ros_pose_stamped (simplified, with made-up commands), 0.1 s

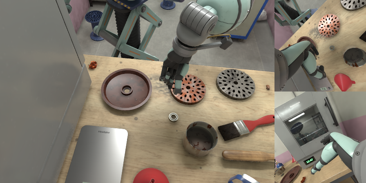R 447 -86 224, 5 93 -36, 96 5 27, 96, tips 15 -12 123, 21 106 124, 4 106 125, -13 107 122. L 393 604 172, 63 32 -71, 45 59 67, 29, tips 16 -17 107, 16 -77 107, 6 -43 75, -10 -40 66. Camera 685 761 650, -39 -41 -83, -70 72 -2
right_pose: {position: {x: 0.4473, y: -0.0856, z: 0.2236}, orientation: {x: -0.512, y: -0.648, z: -0.462, w: 0.324}}
right_gripper: {position: 0.0960}
right_thumb: {thumb_x: 0.0149, thumb_y: -0.0120, thumb_z: 0.1231}
right_index: {index_x: 0.0211, index_y: 0.1056, index_z: 0.1242}
right_middle: {middle_x: 0.0039, middle_y: 0.1063, middle_z: 0.1253}
right_ring: {ring_x: -0.0126, ring_y: 0.1067, ring_z: 0.1216}
left_pose: {position: {x: 0.3930, y: 0.6039, z: 0.1719}, orientation: {x: 0.349, y: 0.855, z: 0.288, w: 0.253}}
left_gripper: {position: 0.0289}
left_thumb: {thumb_x: 0.0158, thumb_y: -0.0165, thumb_z: 0.1068}
left_index: {index_x: 0.0160, index_y: -0.0774, index_z: 0.1074}
left_middle: {middle_x: 0.0059, middle_y: -0.0435, middle_z: 0.0748}
left_ring: {ring_x: -0.0098, ring_y: -0.0402, ring_z: 0.0665}

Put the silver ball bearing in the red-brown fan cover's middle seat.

right_pose: {position: {x: 0.4470, y: -0.0857, z: 0.2238}, orientation: {x: -0.511, y: -0.648, z: -0.463, w: 0.324}}
left_pose: {position: {x: 0.3886, y: 0.6119, z: 0.1570}, orientation: {x: 0.290, y: 0.890, z: 0.249, w: 0.249}}
left_gripper: {position: 0.0284}
left_thumb: {thumb_x: 0.0156, thumb_y: -0.0161, thumb_z: 0.1062}
left_index: {index_x: 0.0160, index_y: -0.0774, index_z: 0.1073}
left_middle: {middle_x: 0.0060, middle_y: -0.0435, middle_z: 0.0751}
left_ring: {ring_x: -0.0098, ring_y: -0.0394, ring_z: 0.0659}
